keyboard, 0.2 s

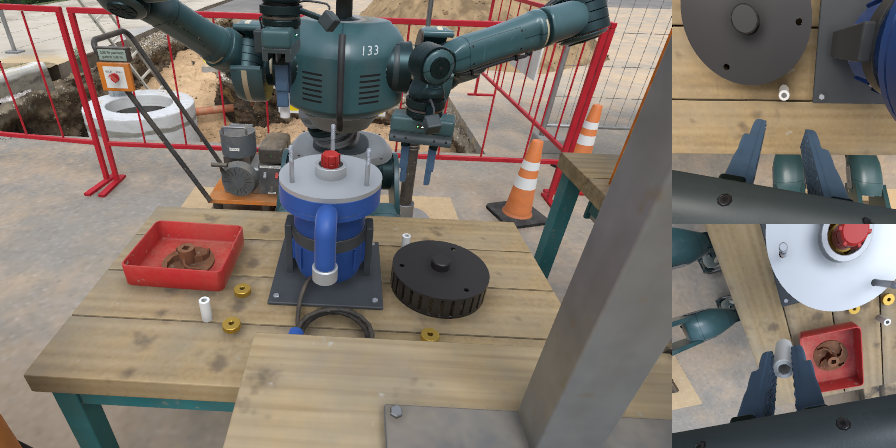R -88 221 776, 0 100 0, -7 0 -100, 16. L 163 359 750, 0 100 0, -97 0 26, 35. Base. Camera 1260, 1 53 85, 100 -3 0

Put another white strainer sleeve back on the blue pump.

R> d19 r12 s6 e3 x16 L> f52 q13
